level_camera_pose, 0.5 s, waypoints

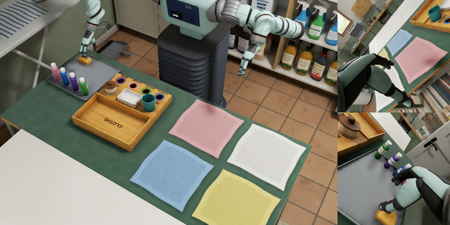R -417 1225 1518, 1 100 0, -57 0 -82, 57, tips 12 5 105, 18 74 105, 3 74 105. L 313 1097 1245, 0 100 0, 53 0 85, 81, tips 13 10 103, 18 -89 104, 3 -89 105. Base. Camera 1333, -1 74 67, 100 2 0
R396806629501600500443500418057t500500500i500500500m500500500 L578774561500600500553500585081t500500500i500500500m500500500 B500500500

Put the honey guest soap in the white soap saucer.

R384817642500600500443500418057i500501500
